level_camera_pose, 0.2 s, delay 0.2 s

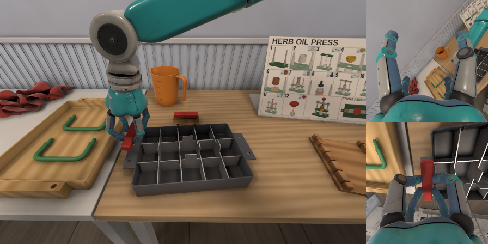R -130 253 278, -13 99 0, 69 8 -72, 28, tips 0 -19 121, 21 0 123, 0 22 123, -20 0 122. L -244 -226 190, 39 29 87, 92 -16 -36, 126, tips 0 73 123, 73 0 123, 0 -73 123, -73 0 123. Base. Head -20 38. Camera 362, 0 62 79, 100 0 0
R467563319487599500569508428028t500500500i500500500m500500500r500500500 L439443297539529587592484464126t500500500i500500500m500500500r500500500 B500500500 E500500

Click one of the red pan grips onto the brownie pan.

R465570317488599498575508435013t500525484i459502465m502459465r538502471
